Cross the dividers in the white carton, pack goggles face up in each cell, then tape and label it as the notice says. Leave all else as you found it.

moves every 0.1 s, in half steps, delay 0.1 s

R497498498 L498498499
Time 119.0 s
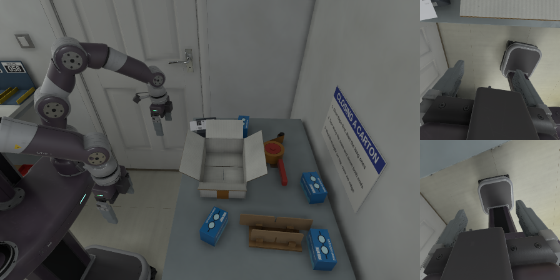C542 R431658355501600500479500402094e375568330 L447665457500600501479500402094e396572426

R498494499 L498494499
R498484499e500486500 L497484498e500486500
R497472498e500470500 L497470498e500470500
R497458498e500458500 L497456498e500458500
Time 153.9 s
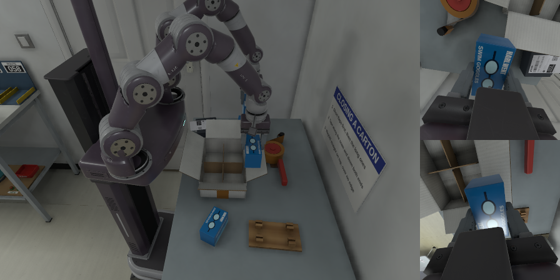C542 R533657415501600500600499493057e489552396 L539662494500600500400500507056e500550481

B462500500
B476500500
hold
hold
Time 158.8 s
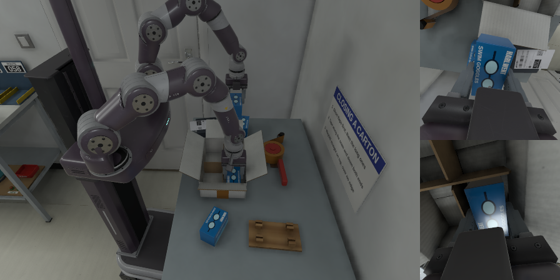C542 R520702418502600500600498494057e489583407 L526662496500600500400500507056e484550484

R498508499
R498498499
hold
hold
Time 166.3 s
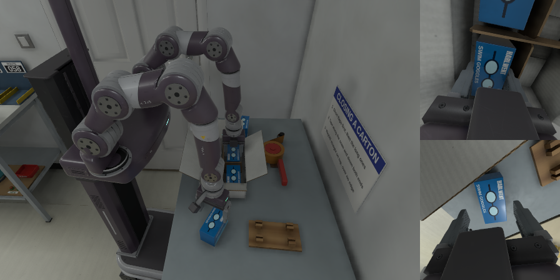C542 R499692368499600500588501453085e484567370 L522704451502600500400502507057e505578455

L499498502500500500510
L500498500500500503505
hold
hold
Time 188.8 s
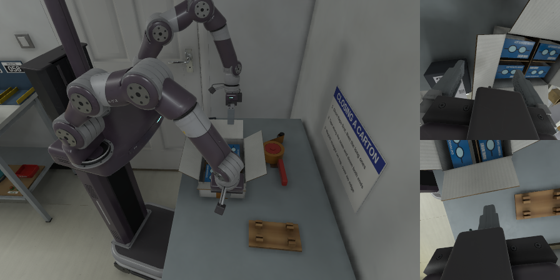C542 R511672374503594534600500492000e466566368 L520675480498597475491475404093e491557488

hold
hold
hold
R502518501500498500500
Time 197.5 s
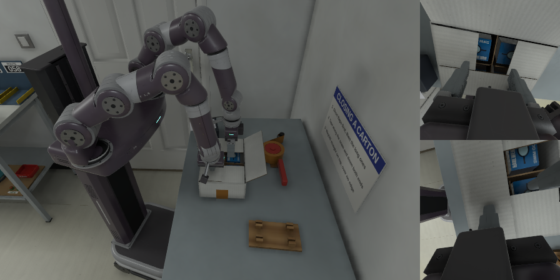C542 R499690420504590543600500492000e476572393 L519678437500600498491498400063e490559451

L586404506486500502500
L598418508485500503466
L608444508483500502500
L615474509482500501500
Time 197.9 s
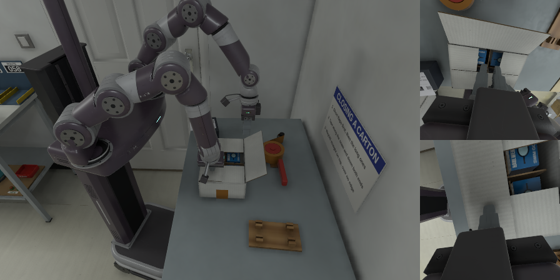C542 R499690420504590543600500491000e476572393 L535659439499599488492488401000e490553460

L604524510483500502500
L585570508486500502500
L555604505490498500500
L530618501494498498500
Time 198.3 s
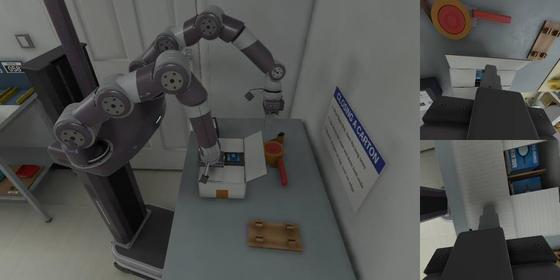C542 R499690420503590543600500491000e476572393 L556662441496597477492477403000e502567464

L509614495
L494600488498500496500
L479562488
L466524491
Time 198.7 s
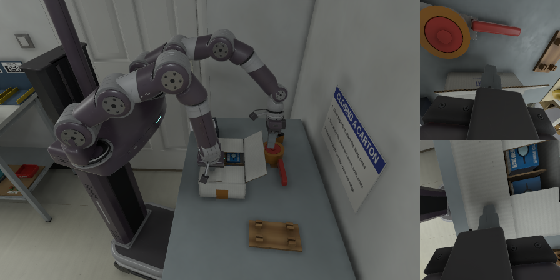C542 R499690420503590542600500491000e476572393 L559685440497597475493474404000e510584463

L461480498
L459454501
L453448502
L449452503
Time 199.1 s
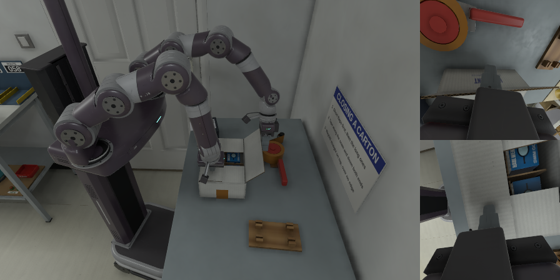C542 R499690420504590543600500491000e476572393 L552684440498597474492474404000e507578463

L441464504
L434474507
L429488506
L431502507
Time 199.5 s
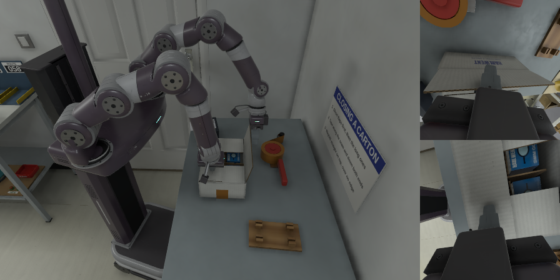C542 R499690420504590543600500491000e476572393 L540676440499597474492474404000e500566463

L434518507
L438530505
L448540502
L458546502e513524493
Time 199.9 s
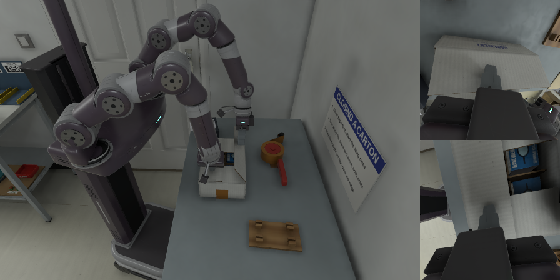C542 R499690420504590543600500491000e476572393 L527679442499597474492474404000e496563463

L469552504
L478552503
L486534502
hold
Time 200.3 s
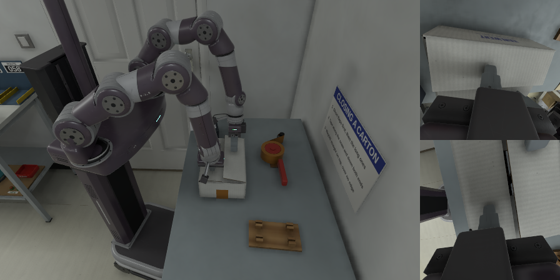C542 R499690420504590543600500492000e476572393 L521689442498597474492474404000e498568462

hold
hold
R500480500 L498478499
R500454500 L498452499
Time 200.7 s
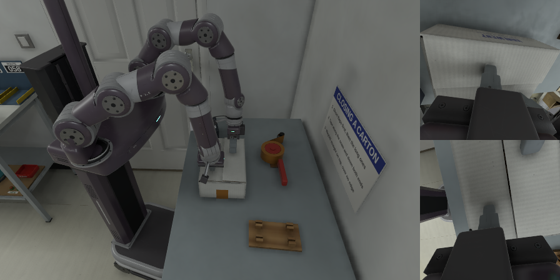C542 R499690420504590543600500492000e476572393 L520690442498597474492474404000e499569462

R497432500 L500430497
R494424501 L497424498
R494428501 L498426499
R496436502 L501434498
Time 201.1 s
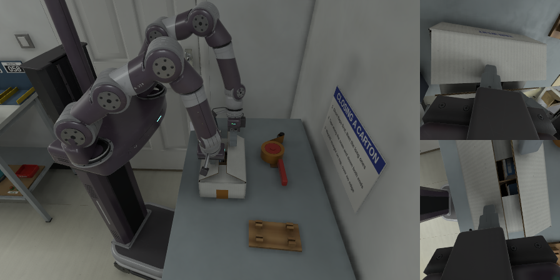C542 R500678420504591542600499491000e471562393 L520678442498597474492474404000e493559463

R497462500 L501460498
hold
R497498500
hold
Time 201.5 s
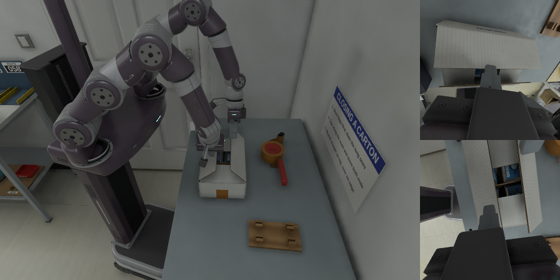C542 R499669420504591542600499491000e466555392 L520670442498597474492474404000e489553464

hold
hold
hold
R496500499
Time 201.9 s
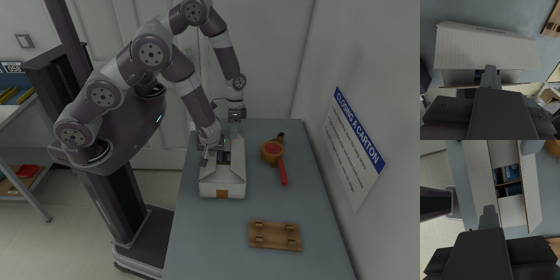C542 R499669420504590542600500491000e466555392 L521670442498597474492474404000e489553464

hold
R497500500
hold
R497498500
B503501504
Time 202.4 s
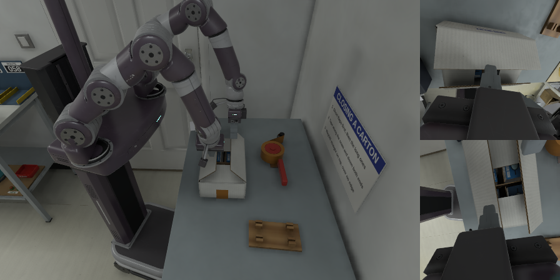C542 R499670420504590542600500491000e466555393 L521670442498597474492474404000e490553464

B511505516
B522511532
R506502502499500502500 B533517548
B541522560
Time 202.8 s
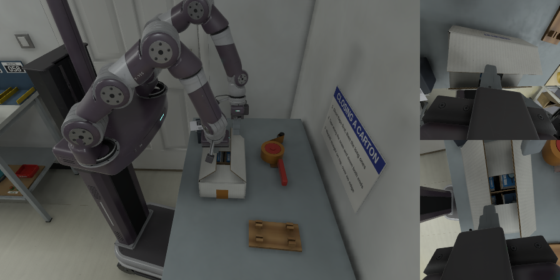C542 R505669426502590543600499498000e473555396 L525669449500597474498474403000e493553468

L506502505 B547525568
B549527572
R496498502 B547526569
L494496501500500500500 B542523563
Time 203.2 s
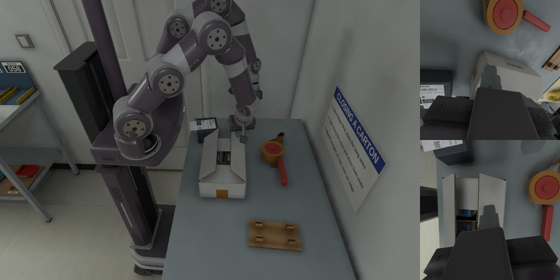C542 R529670451493591542599500517000e500556413 L544670477504597475517474405000e506553488

L493496499 B534518551
B524512535
B512506518
hold
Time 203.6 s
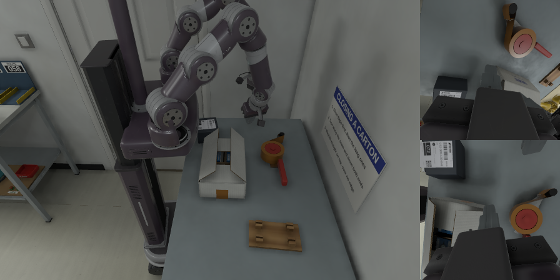C542 R540670470487591540595500530000e518555431 L552670499507597475530474408000e513553506

hold
hold
hold
hold
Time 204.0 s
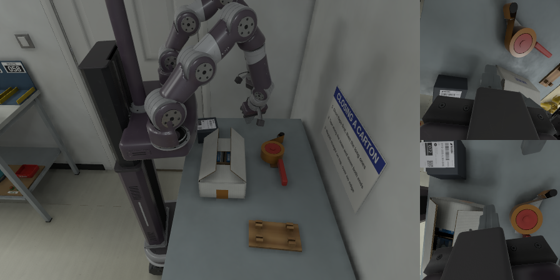C542 R539669469488591540595500530000e519555432 L550669498508597475530474408000e514553506

hold
hold
hold
R536502515506518492500
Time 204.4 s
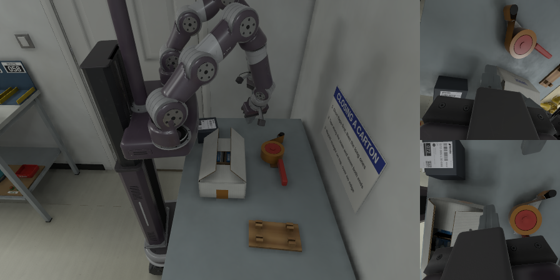C542 R540670470487591540595500530000e520555432 L551670498507597475530474408000e514553507

R579506536512538484510
R611502546520554480506
R624494546526564480500
R621488533528572484504 L498498499
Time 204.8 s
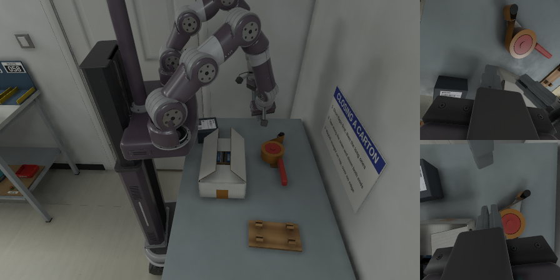C542 R556670477508586550599489502002e522559433 L551670498507597475530474408000e514553507

R612484522529574489515
R599484509528574497500
R589488496529576502507
R582496476525576504500
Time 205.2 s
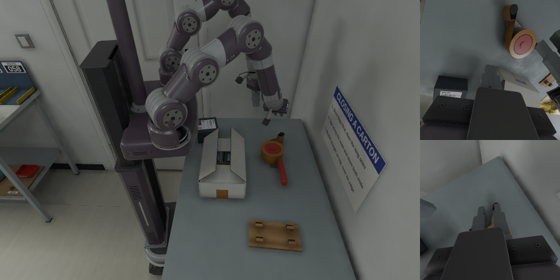C542 R578668482539575554586490451024e525564434 L551670498508597475530474408000e514553507

R579502457519576505507
R568504452519576508500
R557506456523574510507
R532518469530568521500
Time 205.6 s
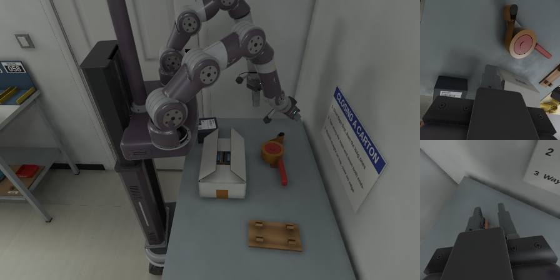C542 R594669474560570538549505413038e526569435 L551670498507597475530474408000e514553507

R504532482533560533506
R478546486528558542500
R465552483520552546504
R464544482513542538500
